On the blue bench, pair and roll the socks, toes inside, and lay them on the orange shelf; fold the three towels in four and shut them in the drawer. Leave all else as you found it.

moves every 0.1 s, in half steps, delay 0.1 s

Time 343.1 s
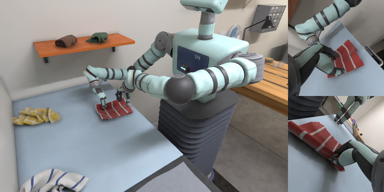C532 R447648451505600493553491416000t514536602i517549605m504547604e486623514 L479631438498600501575502433039t513487604i518434606m504434606e532567360

L532486429505480503500
L525490447502484504500
L513496475
hold
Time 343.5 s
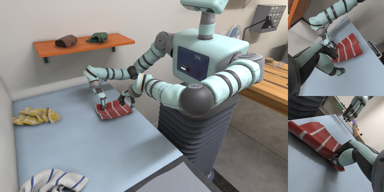C532 R447648451505600493553491416000t514536602i517549605m504547604e486623514 L483628427495600503581506442039t513487604i518434606m504434606e540567350

R502502501 L502502501500500500500
L502502501
hold
hold
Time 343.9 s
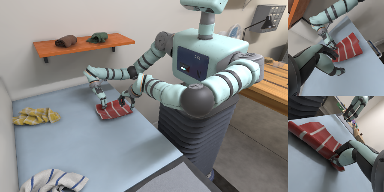C532 R447648451505600493553491416000t514536602i517549605m504547604e486623514 L483628427495600503581506442039t513487604i518434606m504434606e540567350

R501500503 L502500497
R493500514 L506500480500492500500
R485502526 L509498462500486500500
R482502529498500499500 L509496455500484500500
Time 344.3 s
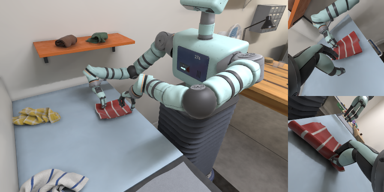C532 R445648454505600493553491416000t514536602i517549605m504547604e485622516 L484628422495600503584505447039t513487604i518434606m504434606e542567347

R482500529 L510496454500482500500
R481502531 L510496454500482500500
R481502531 L511496456500482500500
R480500530498500499500 L509496455500482500500
